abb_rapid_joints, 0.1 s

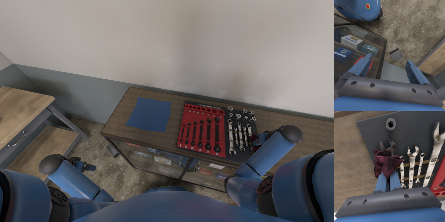R joints 54 11 111 8 -112 -34, 359 -546 1055, 20 -6 -98, 28 96 0, 11. L joints 54 -8 123 6 -111 -52, 278 449 1003, 12 0 -99, 0 100 0, 94. Torso joints 825. Base. Camera 105 -4 1743, 60 -3 -80, -5 -100 0
T_ROB_R: MoveAbsJ [53.5,10.8,110.7,7.6,-111.7,-33.6], vmax, fine, tool0;
T_ROB_R: g_MoveTo 11.0;
T_ROB_L: MoveAbsJ [53.8,-8.1,123.0,6.0,-110.6,-51.7], vmax, fine, tool0;
T_ROB_L: g_MoveTo 94.0;
Set_torso [825.2];
Set_base [0.0,0.0,0.0];

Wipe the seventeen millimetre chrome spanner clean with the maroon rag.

T_ROB_R: MoveAbsJ [52.9,9.5,109.7,7.4,-109.9,-33.3], vmax, fine, tool0;
T_ROB_R: g_MoveTo 5.7;
T_ROB_L: MoveAbsJ [54.0,-8.1,123.0,6.0,-110.6,-51.8], vmax, fine, tool0;
Set_base [-0.1,0.1,0.0];
